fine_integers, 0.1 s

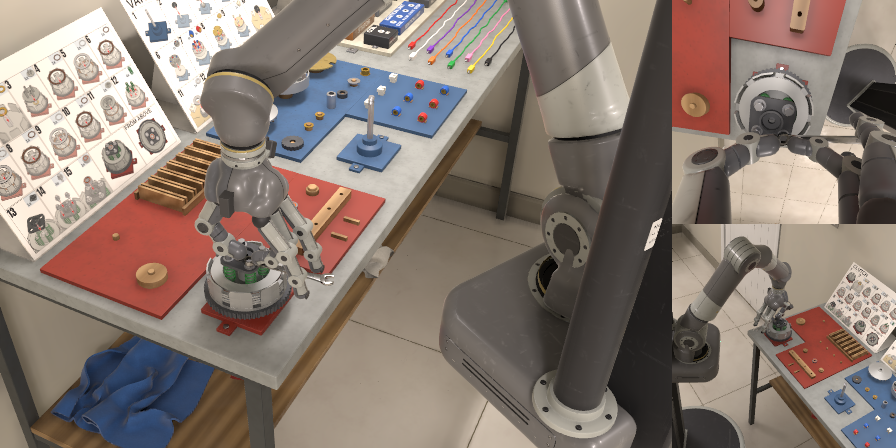R 425 293 114, 0 2 -100, -81 -58 -1, 8, tips 0 -17 159, 30 94 176, 0 14 161, -30 94 176. Base. Camera -366 689 862, 65 -45 -61, -57 -82 1
42507,29278,11447,-27782,14283,124,821,0,-1727,15885,3034,9409,17634,0,1424,16095,-3034,9416,17592,0,0,0

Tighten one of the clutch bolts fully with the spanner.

42512,29393,11269,-27793,14284,128,0,0,421,14332,3034,9395,17639,0,-1780,13624,-3034,9420,17587,-1,0,2
